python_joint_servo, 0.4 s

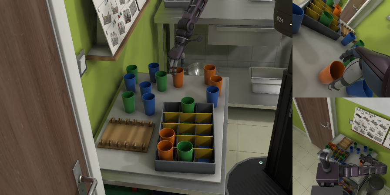R joints 36 83 -77 102 83 -15 -14, 386 -349 106, 0 0 -100, 87 49 0, 68, tips 13 -1 105, 20 79 106, 5 80 106, -8 34 55, -18 33 50. Torso joints 849. Base. Camera 1060 858 934, -31 -75 -58, -90 43 -7
arm.servo_j([0.635, 1.448, -1.352, 1.787, 1.456, -0.266, -0.249])
arm.gripper.move(0.068)
arm.move_thumb(0.013, -0.001, 0.105)
arm.move_index(0.020, 0.079, 0.106)
arm.move_middle(0.005, 0.080, 0.106)
arm.move_ring(-0.008, 0.034, 0.055)
arm.move_little(-0.018, 0.033, 0.050)
torso.move(0.849)
base.move(0.000, 0.000, 0.000)

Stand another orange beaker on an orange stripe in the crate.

arm.servo_j([0.615, 1.413, -1.362, 1.740, 1.477, -0.238, -0.288])
arm.gripper.move(0.059)
arm.move_thumb(0.013, 0.003, 0.105)
arm.move_index(0.020, 0.074, 0.106)
arm.move_middle(0.005, 0.074, 0.106)
